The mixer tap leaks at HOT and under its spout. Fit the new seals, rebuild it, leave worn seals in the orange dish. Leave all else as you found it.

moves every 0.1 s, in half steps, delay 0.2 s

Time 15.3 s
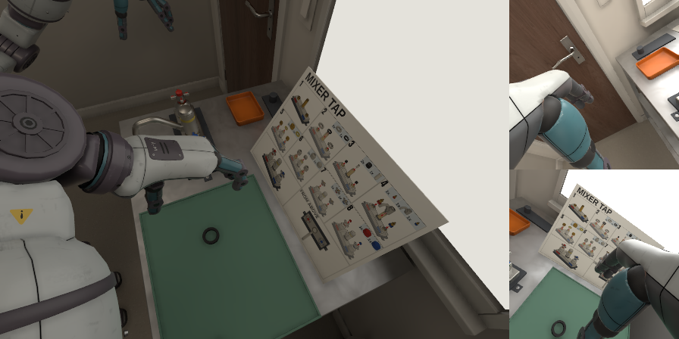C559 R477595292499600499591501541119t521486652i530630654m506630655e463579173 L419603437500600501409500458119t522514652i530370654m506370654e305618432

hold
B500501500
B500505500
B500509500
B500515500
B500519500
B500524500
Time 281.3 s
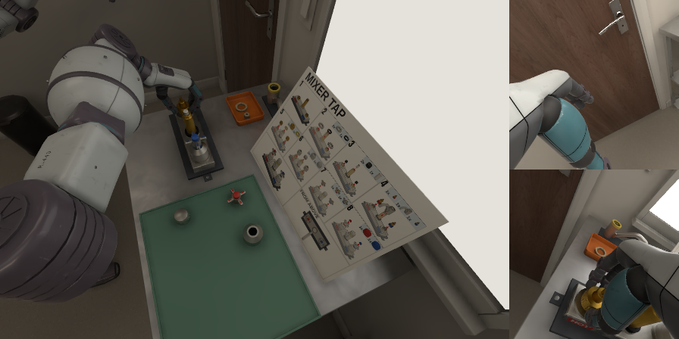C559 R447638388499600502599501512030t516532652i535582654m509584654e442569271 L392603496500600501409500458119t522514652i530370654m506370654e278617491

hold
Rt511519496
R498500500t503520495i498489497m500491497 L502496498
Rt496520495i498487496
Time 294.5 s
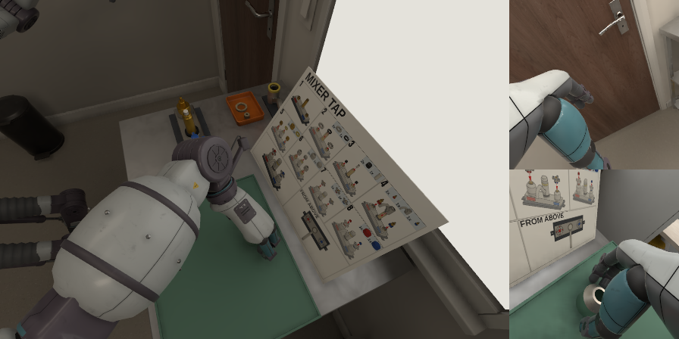C559 R503647289499600500569501428062t521517653i534599654m509599655e424579211 L392603496500600501409500458119t522514652i530370654m506370654e278618491

hold
hold
Rt500504500i500496500m500496500
Rt500507500i500493500m500493500
Rt500510500i500490500m500490500
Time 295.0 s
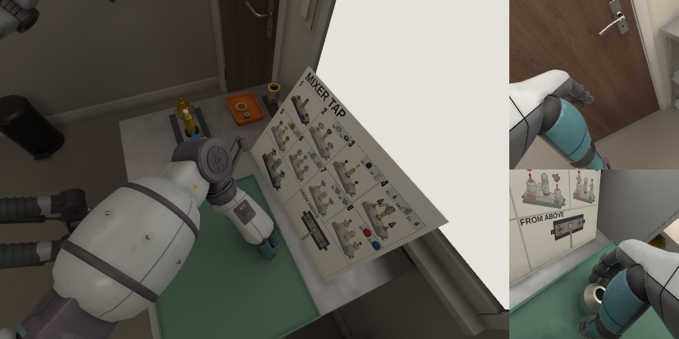C559 R503647289499600500569501428062t521517653i534599654m509599655e424579211 L392603496500600501409500458119t522514652i530370654m506370654e278618491

Rt500511500i500490500m500490500
Rt500509500i500495500m500495500
Rt500499500i499500500m500499500
Rt501505498i499497499m500497498
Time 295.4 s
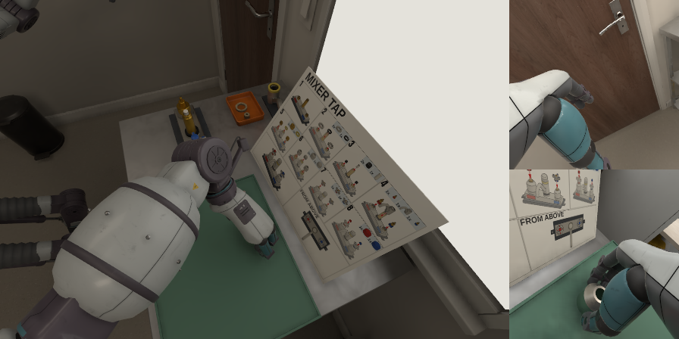C559 R503647289499600500569501428043t521526653i534589655m509589655e424579211 L392603496500600501409500458119t522514652i530370654m506370654e278618491

Rt501512497i499494498m500493497
Rt502517496i499492498m499492497
Rt501516497i499493499
R500490500t501517497i499492499m500491498
R500474500t501516497
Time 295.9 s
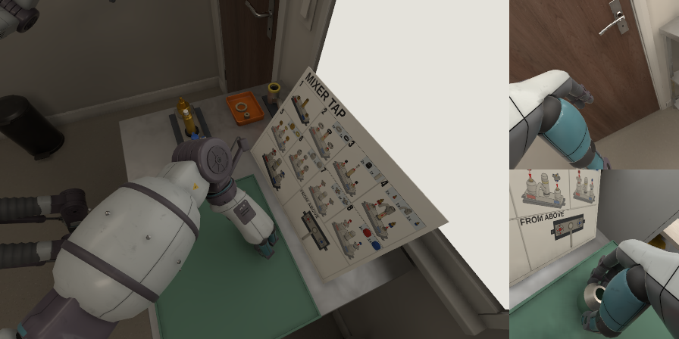C559 R503647289499600500569501428041t521527653i534589654m509589654e424579211 L392603496500600501409500458119t522514652i530370654m506370654e278618491

R495452509500498500500
R487428522500496500500
R475420544500488500500e502468512
R462428569500480500500e505462519
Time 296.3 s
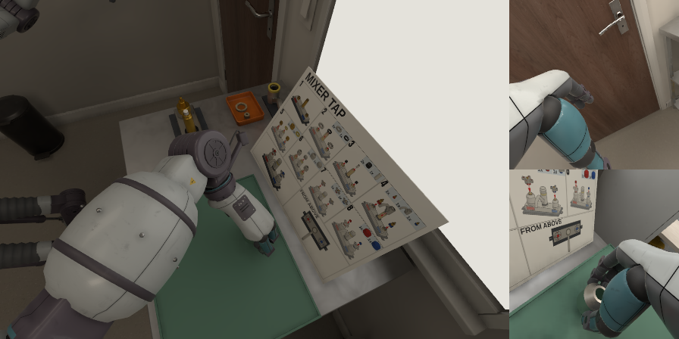C559 R502641290499600500569501428041t521527653i534588654m509588654e424578211 L392603496500600501409500459119t522514652i530370654m506370654e278618491

R451440587500476500500e511464529
R446448596500474500500e516472538
R446450595500474500500e517470542
R446452595500474500500e517470546
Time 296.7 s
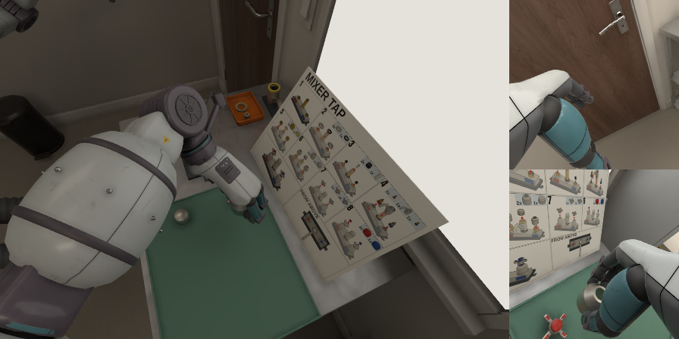C559 R494627304500600501579500438041t521527653i534588654m509588654e425572215 L392603496500600501409500458119t522514652i530370654m506370654e278618491

R446448595500474500500e516464548
R444452596500474502500e517466554
R445458600500474500500e517468554
R443472602500474500500e519476560
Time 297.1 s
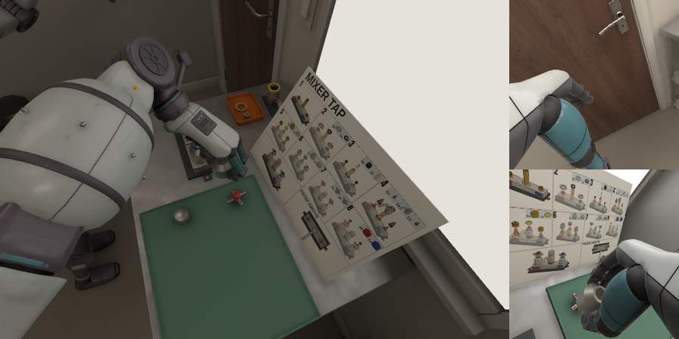C559 R483617324500600500589500454041t521527653i534588654m509588654e428565224 L392603496500600501409500458119t522514652i530370654m506370654e278618491

R443484604500474502500e520480564
R441490604502474502500e518482566
R441494604502474500500e517482568
R441494604502474500500e515482572
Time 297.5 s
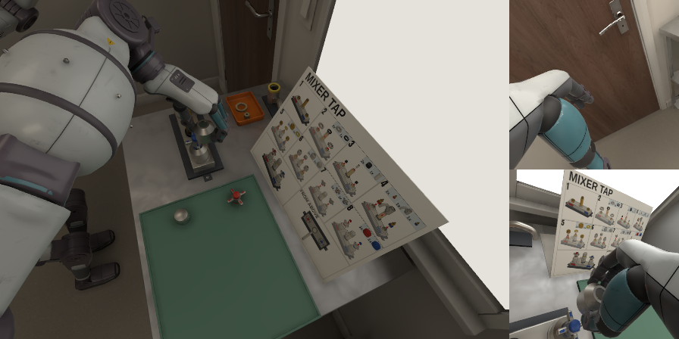C559 R472612345500600500596500470041t521527653i534588654m509588654e432560236 L392603496500600501409500458119t522514652i530370654m506370654e278618491

R441496604500474500500e514482577
R441498604500474500500e512486579
R441502602500474502500e512494579
R443508600502474502500e510496575
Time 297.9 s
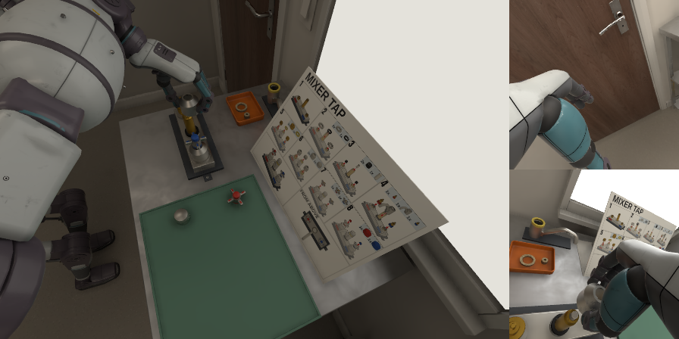C559 R460611366501600499599499488041t521527653i534588654m509588654e435556251 L392603496500600501409500458119t522514652i530370654m506370654e278618491

R451522587502478500500e509502567
R464542566502482500500e510514551
R478558540502488500500e511526533
R493570517e512534514
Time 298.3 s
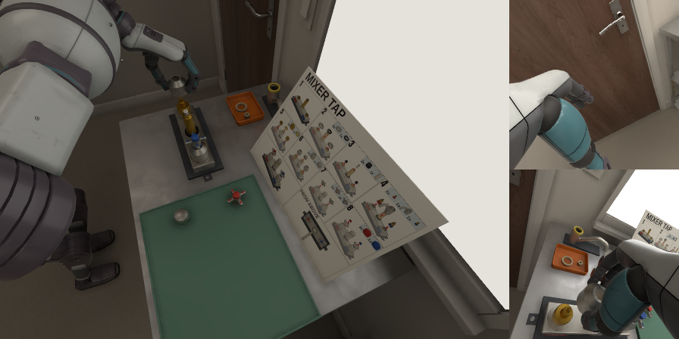C559 R449613385500600500600500505041t521527653i534588654m509588654e437554267 L392603496500600501409500458119t522514652i530370654m506370654e278618491

R498570502t500516497e511534504
R502550498
R500528498
hold
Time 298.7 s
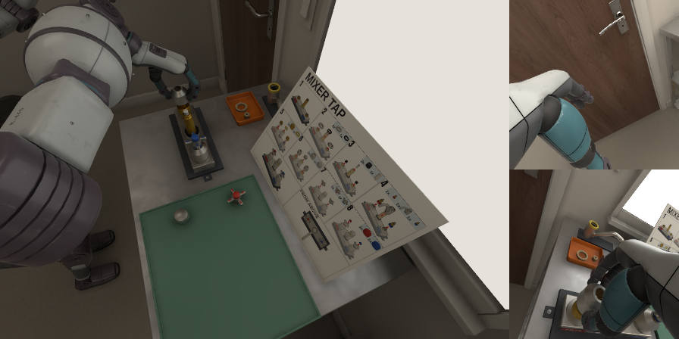C559 R447627389500600500600500509041t521527653i534588654m509588654e440560272 L392603496500600501409500459119t522514652i530370654m506370654e278618491

hold
hold
hold
R502500500
R502502498498500502500
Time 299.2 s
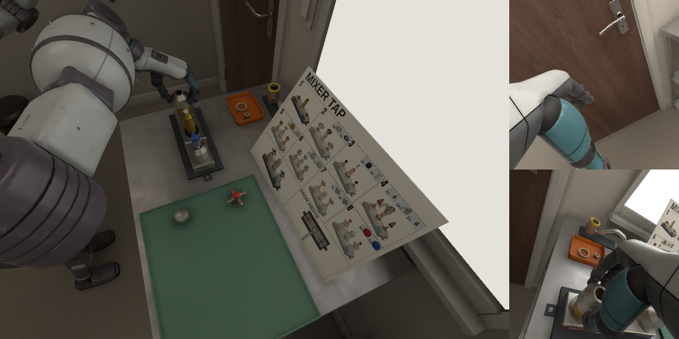C559 R447629388500600501600499509041t521526653i534588654m509588654e440562272 L392603496500600501409500458119t522514652i530370654m506370654e278618491

R504504497
R504506497
R502510500
R500512500
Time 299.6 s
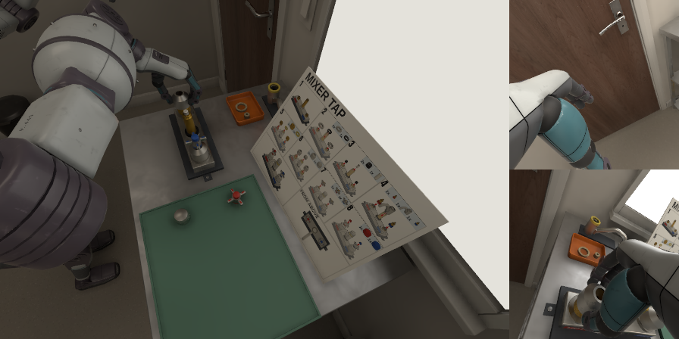C559 R447630388499600500600501509041t521526653i534588654m509588654e440563272 L392603496500600501409500458119t522514652i530370654m506370654e278618491

R500512500
R500510500
R500510500
R500512500
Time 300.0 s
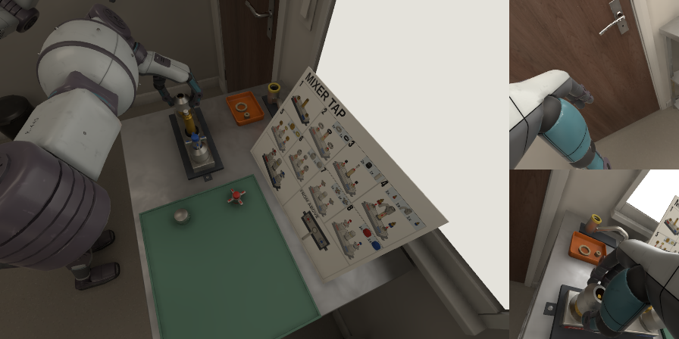C559 R447632388499600500600501509041t521526653i534588654m509588654e441564272 L392603496500600501409500458119t522514652i530370654m506370654e278618491

R500512500
R500510500
R500510500
R500512500
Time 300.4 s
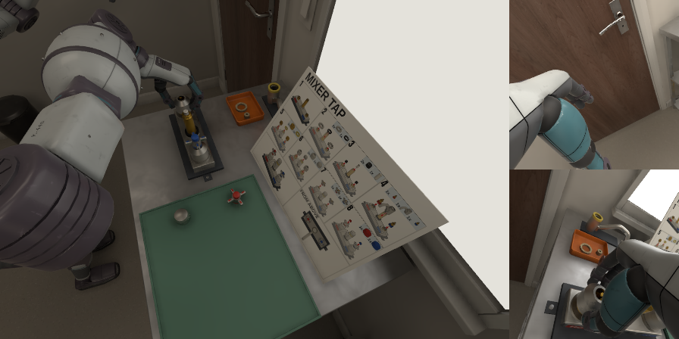C559 R447634388499600500600501509041t521526653i534588654m509588654e441565272 L392603496500600501409500458119t522514652i530370654m506370654e278618491

R500512500e500498500
R500510500
R500510500
hold
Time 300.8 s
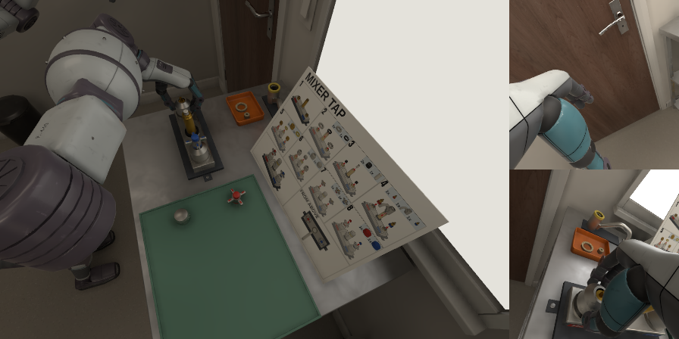C559 R447636388499600500600501509041t520526653i534588654m509588654e441566272 L392603496500600501409500459119t522514652i530370654m506370654e278618491

hold
hold
hold
Rt501508499i500496499m500496499
Rt500499500i500499500m500499500
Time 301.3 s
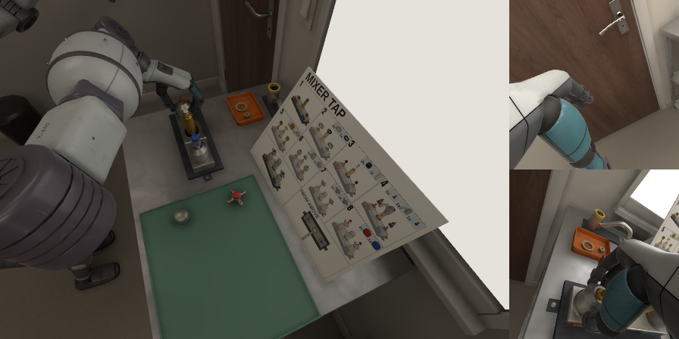C559 R447637388499600500600501509042t520526653i534588654m509588654e441566273 L392603496500600501409500458119t522514652i530370654m506370654e278618491

R500498500i500501500m500501500
R500496500
R500486500t500500499i500501500m500501500
R500470500t500499500i500501500m500501500
R500440500t500498500i500503500m500503500
R500418500e487456494
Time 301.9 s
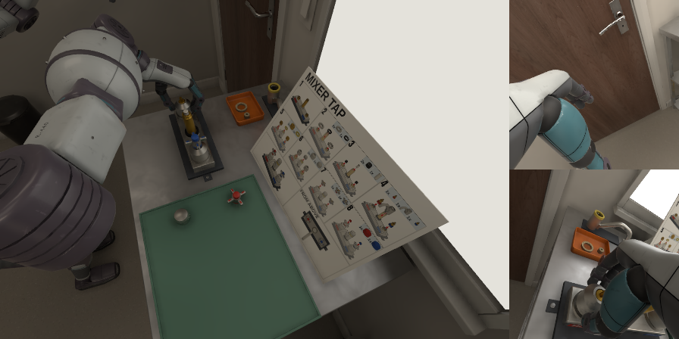C559 R447636388499600500600501509046t520524653i534589654m509590655e441566272 L392603496500600501409500458119t522514652i530370654m506370654e278618491

R505416503t501500500
R511432504500498500500i500501500
R521458507500494500500
R530474510500488500500
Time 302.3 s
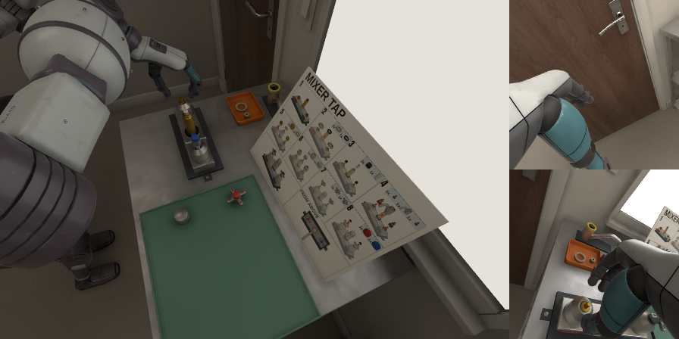C559 R448621388500600500600500509050t521522653i534592654m509593655e439559271 L392603496500600501409500459119t522514652i530370654m506370654e278618491

R551492514500480500500e502508488
R570502523502470500500e505520483
R589512528504464497500e508528485
R598518533504462497500e511538490
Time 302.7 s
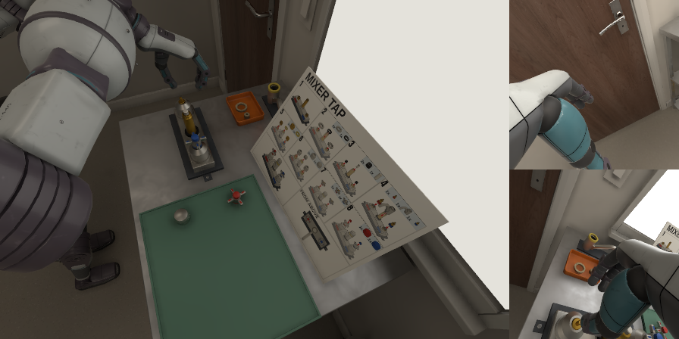C559 R458616392499600500597501523050t521523653i534593654m509593655e439559269 L392603496500600501409500458119t522514652i530370654m506370654e278618491

R602520533504462497500e512542496
R603520535504462499500e511542506
R603520535506462499500e512544512
R603520535506462497500e511546517
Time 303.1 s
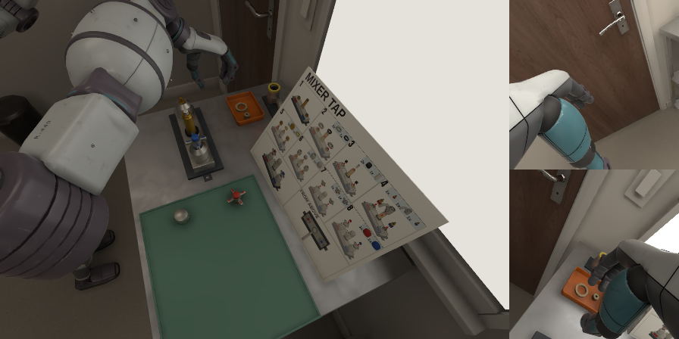C559 R475619397500600500589500545049t521523653i534593654m509593655e441564269 L392603496500600501409500458119t522514652i530370654m506370654e278618491

R603518535506460497500e511546531
R602526533504460497500e511550543
R605520534506462497500e508546551 Le500498500
R601520535506464497500e504546564
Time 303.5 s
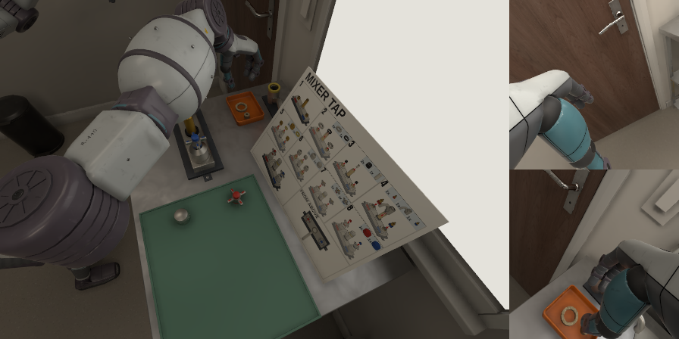C559 R498624405499600502571499570050t521523653i534593654m509593655e443575276 L392603496500600501409500458119t522514652i530370654m506370654e278618491

R590514530506468497500
R575518525504472497500
R556514520502480498500
R534510513502488498500
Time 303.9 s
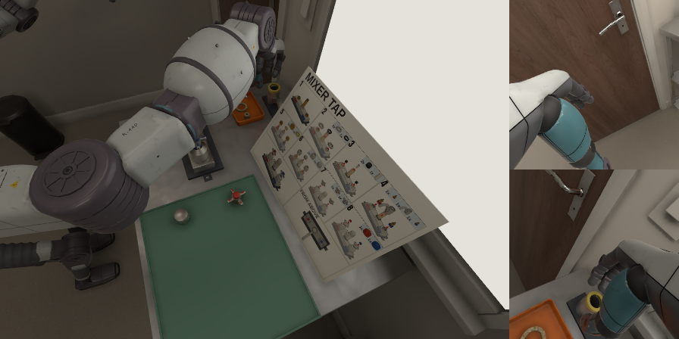C559 R516627411498600504553497585050t521523653i534593654m509593655e444584291 L392603496500600501409500458119t522514652i530370654m506370654e278618491

R515504506
hold
hold
hold
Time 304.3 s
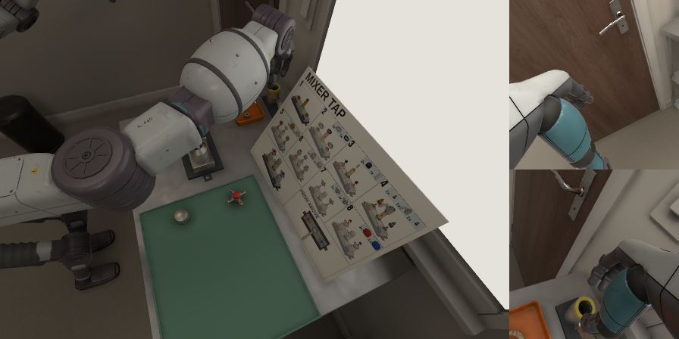C559 R521628413499600505548496587050t521523653i534593654m509593655e443586297 L392603496500600501409500459119t522514652i530370654m506370654e278618491

hold
R500516498500494500500
R498530498500490500500
R500554498
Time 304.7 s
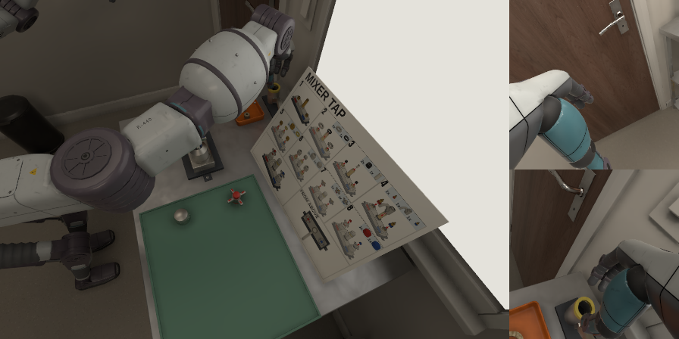C559 R521628413499600505548496587050t521523653i534593654m509593655e443586297 L392603496500600501409500459119t522514652i530370654m506370654e277618491

R500564500e500528490
R500558498
R500536500
R498514500
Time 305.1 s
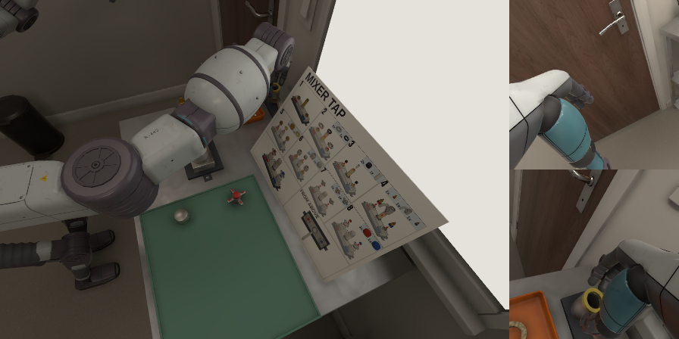C559 R521640413499600505545496589050t521523653i534593654m509593655e444592296 L392604496500600501409500459119t522514652i530370654m506370654e278618491

hold
R500500500
hold
hold
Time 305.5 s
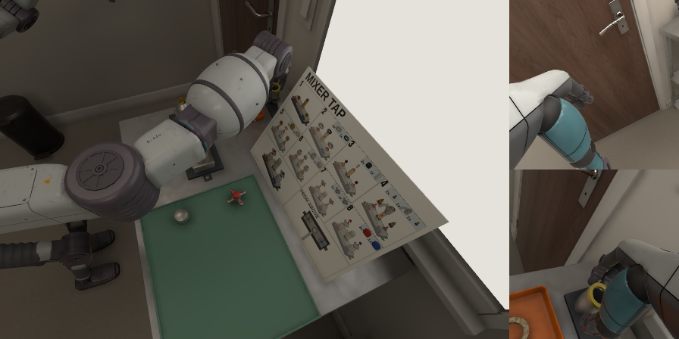C559 R520642413499600505545496589050t521523653i534593654m509593655e444594295 L392603496500600501409500458119t522514652i530370654m506370654e278618491

Rt500503501i500497500m500496500
Rt500506501i500493500m500493500
Rt500509500i500490500m500490500
Rt500511500i500490500m500495500
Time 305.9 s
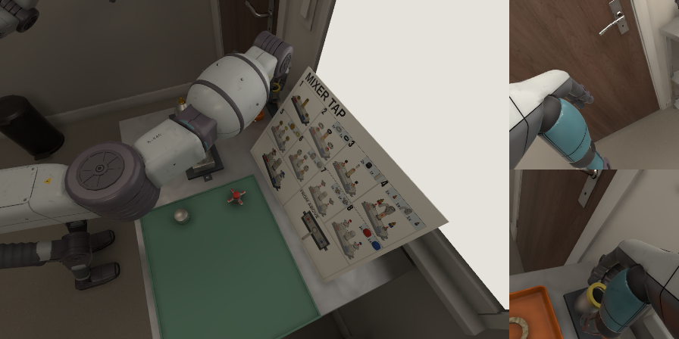C559 R521642413499600505545496589046t521524653i534591654m509591655e444594296 L392603496500600501409500458119t522514652i530370654m506370654e278618491

Rt500504500i500499500m500499500
Rt501506498i499497499m500496498
Rt502519494i498491497m499489496
Rt503532489i498484495m499483493
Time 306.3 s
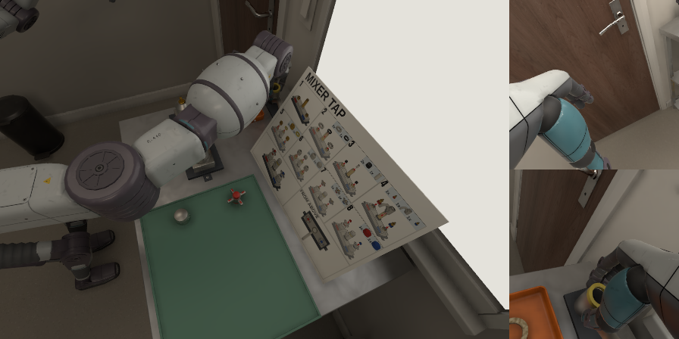C559 R521642413499600505545496589035t521530654i534585655m509586655e444594296 L392603496500600501409500458119t522514652i530370654m506370654e278618491

Rt503534489i498483495m499482493
Rt503534489i498482495
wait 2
Ri497483495
hold
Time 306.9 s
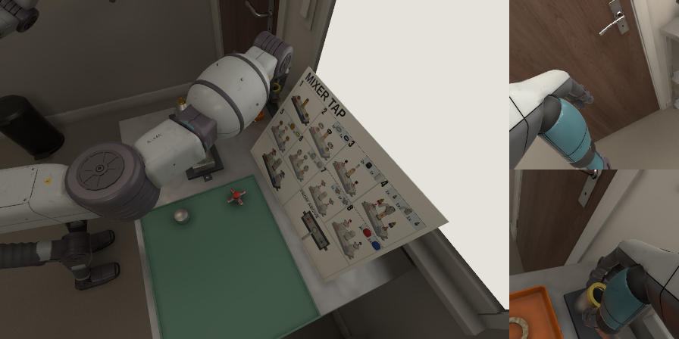C559 R521642413499600505545496589032t521531653i534583654m509584654e444594296 L392603496500600501409500458119t522514652i530370654m506370654e278618491

R498496500497500496500
R498492502493500495500
R498486502489500494500
R500482502489500494500
R498484502489500494500
R498488502489500496500
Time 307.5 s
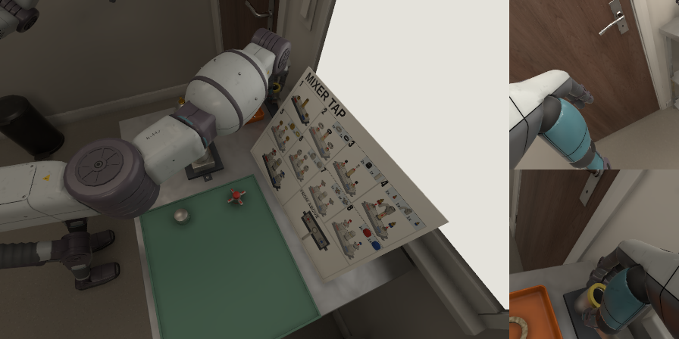C559 R521642413501600501545498589032t521531653i534583654m509584654e443592297 L392603496500600501409500458119t522514652i530370654m506370654e278618491

R500486502491500497500
R500484500
R500486500498500498500
R500486498
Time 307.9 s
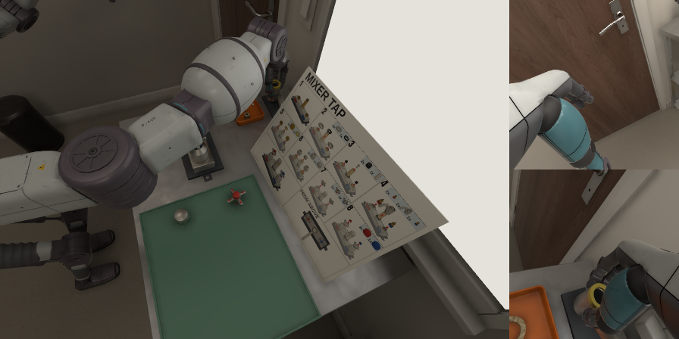C559 R521639413504600495545503589032t521531653i534583654m509584654e443589300 L392603496500600501409500458119t522514652i530370654m506370654e278618491

R500486498
R500486498
R500486500
R500488500
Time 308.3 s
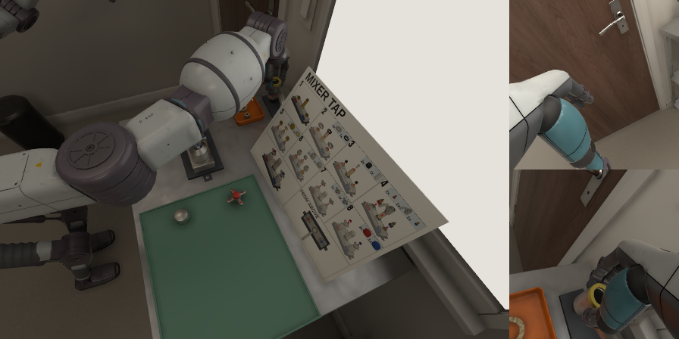C559 R521636413505600494545503589032t521531653i534583654m509584654e442587300 L392603496500600501409500458119t522514652i530370654m506370654e278618491

R500490500
hold
hold
hold
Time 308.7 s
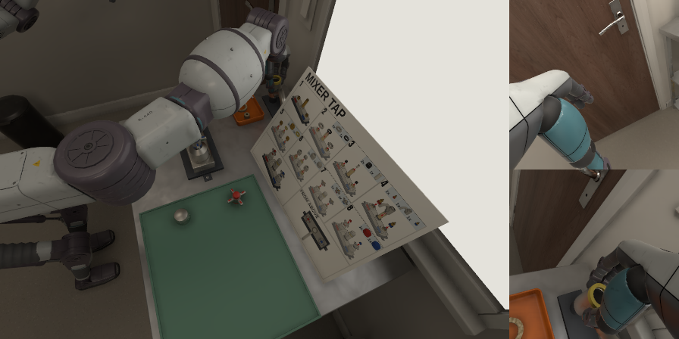C559 R521634413505600494545503589032t521531653i534583654m509584654e442586301 L392603496500600501409500459119t522514652i530370654m506370654e278618491

R498484500
R498468498e498480502
R493450495e497472492
R486446490500502500500e499468484
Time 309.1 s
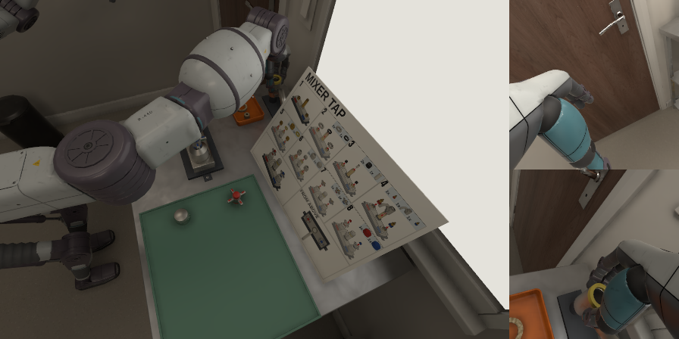C559 R521633413505600494545503589032t521531653i534583654m509584654e442585301 L392604496500600501409500458119t522514652i530370654m506370654e278618491

R482454489500506500500e501468478
R479464485498514500500
R466472477498524500500
R452470467500532500500
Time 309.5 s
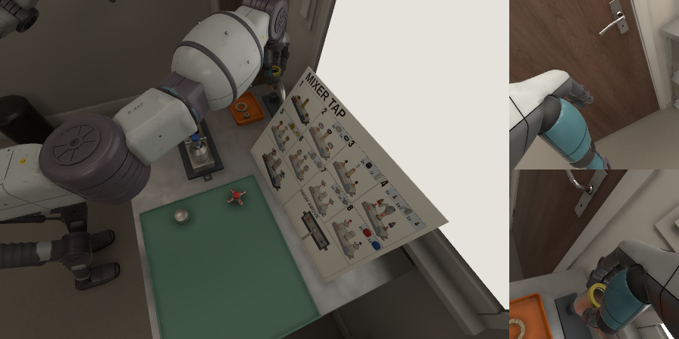C559 R519624412505600494546503589032t521531653i534583654m509584654e442580298 L392603496500600501409500459119t522514652i530370654m506370654e278618491

R441472459500536500500
R436472455500538502500e495456432
R434476454498538502500e493456442
R434476456498538502500e490456447
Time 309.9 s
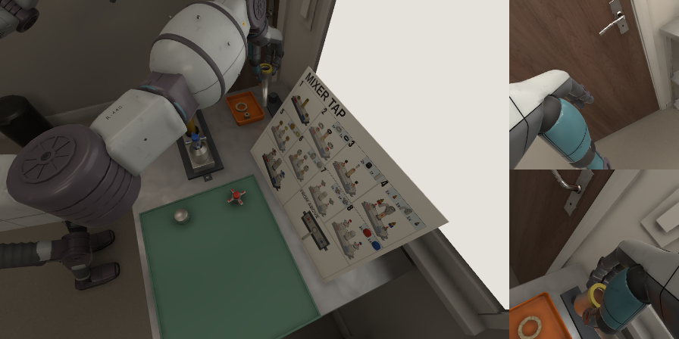C559 R510619405504600493563502577032t521531653i534583654m509584654e443573285 L392604496500600501409500459119t522514652i530370654m506370654e277618491

R436478455498540502500e489460457
R436476455498540502500e488460463
R434476454498538502500e487460468
R434476454496538503500e485460472
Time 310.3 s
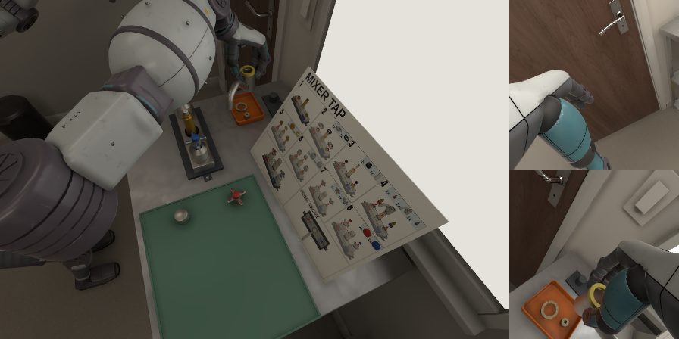C559 R497614396502600493582502557032t521531653i534583654m509584654e441565273 L392603496500600501409500459119t522514652i530370654m506370654e277618491

R434476454496538503500e487464480
R436476455496540503500e487466484
R436476455496540503500e488470486
R434476456496538503500e486466490
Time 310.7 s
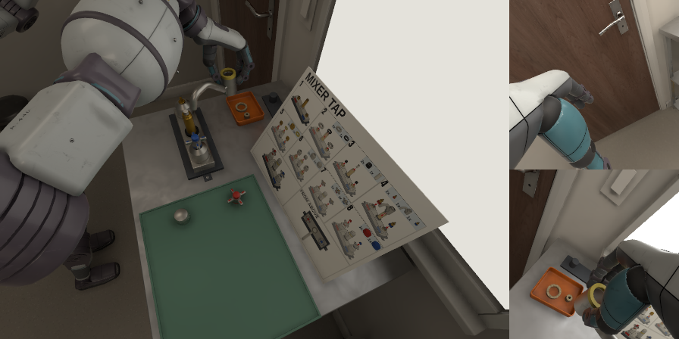C559 R482609385500600494595502530032t521531653i534583654m509584654e438556265 L392603496500600501409500459119t522514652i530370654m506370654e278618491

R434476454496538503500e486468490
R436474455496540503500e487468492
R437478457496538503500e487470496
R441482461496536503500e488472500
